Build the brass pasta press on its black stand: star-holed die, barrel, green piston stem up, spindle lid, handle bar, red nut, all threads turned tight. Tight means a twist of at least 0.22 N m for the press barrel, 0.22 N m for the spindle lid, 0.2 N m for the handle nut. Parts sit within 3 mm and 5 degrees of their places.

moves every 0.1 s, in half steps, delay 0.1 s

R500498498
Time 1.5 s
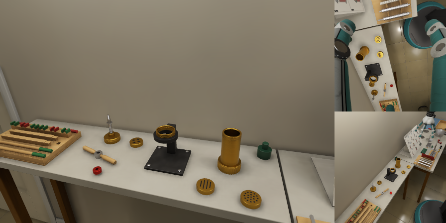C525 R546488323500600500401500489158t500410647i585472647m553573647r447573647l415472647e488375256

B503501500
B511504500
B522507500
B532510501
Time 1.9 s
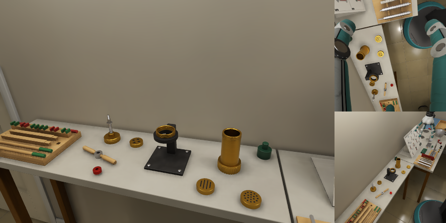C525 R545488324500600500401500489158t500410647i585472647m553573647r447573647l415472647e487375258

B539513501
B543515501
B545515500
B545515500
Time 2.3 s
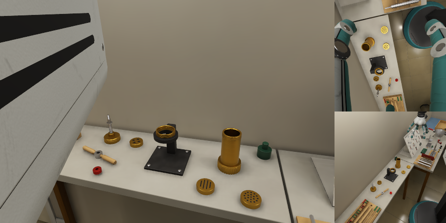C525 R537488343500600500401500489158t500410647i585472647m553573647r447573647l415472647e479375274

B541514501
B535512501
B527509500
R503498493 B517505500
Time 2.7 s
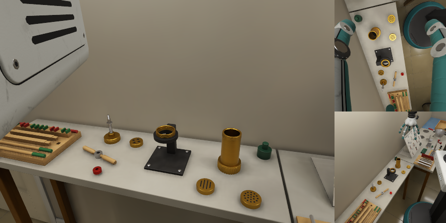C525 R529488360500600500401500489158t500410647i585472647m553573647r447573647l415472647e471375291

B506502500
hold
hold
hold
